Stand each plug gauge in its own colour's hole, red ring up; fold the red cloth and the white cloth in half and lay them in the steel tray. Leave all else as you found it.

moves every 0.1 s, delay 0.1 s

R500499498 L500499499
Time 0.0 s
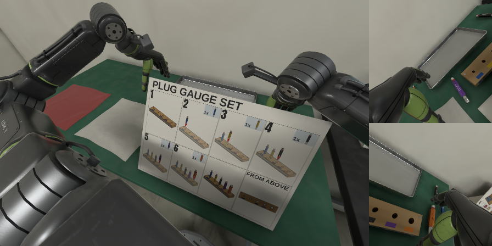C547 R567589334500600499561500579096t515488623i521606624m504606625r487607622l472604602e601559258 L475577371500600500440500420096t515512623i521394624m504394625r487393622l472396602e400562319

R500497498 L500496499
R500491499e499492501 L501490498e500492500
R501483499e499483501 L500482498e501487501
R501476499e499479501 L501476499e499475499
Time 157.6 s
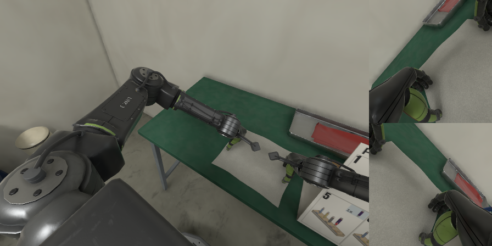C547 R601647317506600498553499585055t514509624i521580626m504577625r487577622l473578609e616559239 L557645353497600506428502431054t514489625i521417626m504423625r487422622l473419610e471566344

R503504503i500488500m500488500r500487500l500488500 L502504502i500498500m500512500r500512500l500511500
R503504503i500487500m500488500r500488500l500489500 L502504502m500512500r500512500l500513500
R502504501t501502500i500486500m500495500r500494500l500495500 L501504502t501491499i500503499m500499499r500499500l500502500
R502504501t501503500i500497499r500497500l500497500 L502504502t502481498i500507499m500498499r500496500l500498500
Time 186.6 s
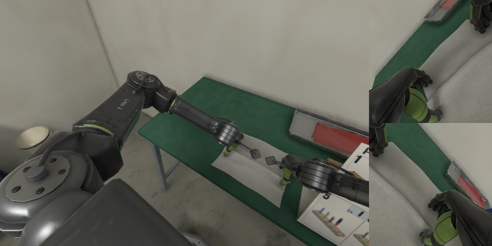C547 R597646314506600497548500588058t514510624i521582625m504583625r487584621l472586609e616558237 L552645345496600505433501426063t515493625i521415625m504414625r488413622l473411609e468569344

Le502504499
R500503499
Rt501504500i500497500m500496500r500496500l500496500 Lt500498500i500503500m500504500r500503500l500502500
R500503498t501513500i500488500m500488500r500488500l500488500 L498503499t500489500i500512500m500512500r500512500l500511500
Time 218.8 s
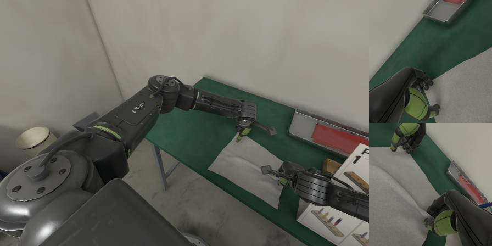C547 R592647308507600499548498588000t516540624i521554625m505555625r488549622l472551610e618561234 L567644361487599496434488426048t515481624i522415626m504422626r487424622l472423609e483570340

Re500498503 L481493482503500498500i499509500m501503500e481493506
L477496477503500497500i500513500e477496506
L476498476503500497500
L477501477503500497500
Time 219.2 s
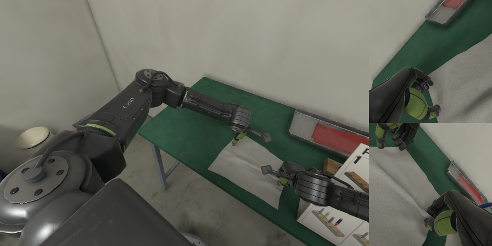C547 R592647308507600499548498588000t516540624i521554625m505555625r488549622l472551610e618560234 L559641353492600501433495426044t515482624i521422625m504424626r487424622l472423609e475567343

L480502480503501497500i500502500
L485505484
L491507489501500499500
L495509494
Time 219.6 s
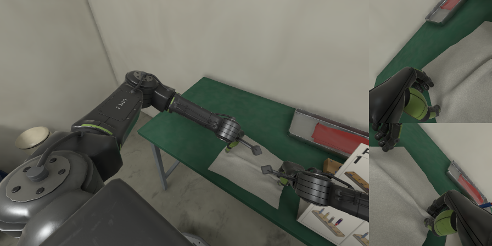C547 R592647308507600499548498588000t516540624i521554625m505555625r488549622l472551610e618560234 L551643346495600505433500426043t515482624i521425625m504424626r487424622l472423609e467568344

L497510497
L499506499
hold
Li500499500
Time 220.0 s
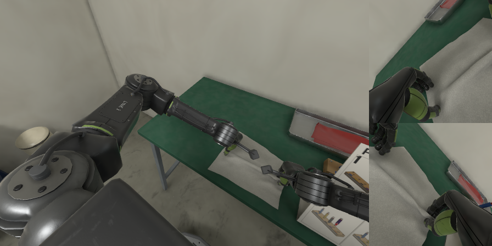C547 R592647308507600499548498588000t516540624i521554625m505555625r488549622l472551610e618560235 L551646345496600505433501426042t515482624i521425625m504425625r487424622l472423609e466571344

Lt500499500m499500500
Lt500493500i500506500m500507500r500507500l500507500
L499503498t500488500i500511500m500512500r500512500l500512500
L498503498t500487500i500511500m500513500r500512500l500512500
Lt500489500i500500499m500506500r500505500l500505500
L497504496t500495499i500498499m500504499r500505500l501504500
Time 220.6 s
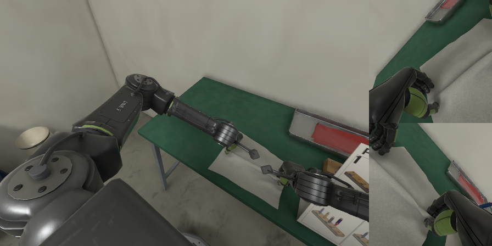C547 R592647308507600499548498588000t516540624i521554625m505555625r488549622l472551610e618560235 L551645345496600506433502426027t515473625i521428626m504435626r487434622l472433609e466571344

Li500502499m500501499r500504500
L497503498500500501500t502494498i500508499m500503499l500503500
L497503498t502487496i500513498m500504499
L497503497t502483494i499515497m500505498
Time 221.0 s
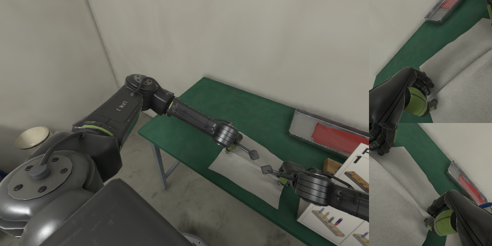C547 R592647308507600499548498588000t516540624i521554625m505555625r488549622l472551610e618560235 L551646345496600506433502426020t515468624i521427625m504439625r487440622l473437609e466571344

L497502496500500500500m500503499
Li500509498m500503499r500501500l500501500
Lt500497500r500502500l500502500
Li500504500m500502500
